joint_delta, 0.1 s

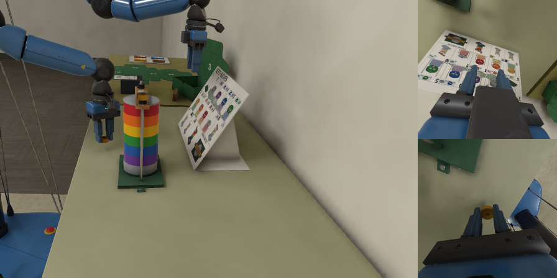R joints -42 19 54 0 -73 -110, 412 83 47, 0 0 -100, -47 -88 0, 27. L joints 7 35 70 0 -106 -150, 632 286 282, 0 0 -100, -61 80 0, 46. Torso joints 825. Base. Camera 1046 -815 513, -27 88 -38, 94 33 9

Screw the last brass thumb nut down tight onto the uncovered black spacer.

R509472621500406446474 L500500499500501500500 B500500500
